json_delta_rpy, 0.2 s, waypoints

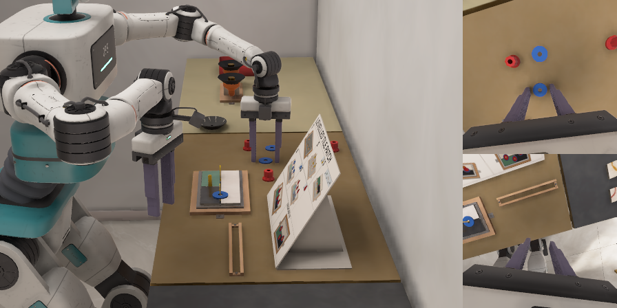R 295 -198 112, 0 0 -100, -33 -95 0, 51. L 486 299 12, 0 0 -100, 100 -1 0, 51. Base. Camera 578 -1612 822, -9 92 -39, 100 9 -1

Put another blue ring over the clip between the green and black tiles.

{"right": {"position": {"x": 0.1, "y": 0.0, "z": 0.2}}, "left": {"position": {"x": 0.5, "y": -0.9, "z": -0.1}, "rotation": {"roll": 0.0, "pitch": -0.1, "yaw": -0.1}, "grip": 0.24}, "base": {"forward": -0.2, "left": 0.0, "turn_left": 0.0}}
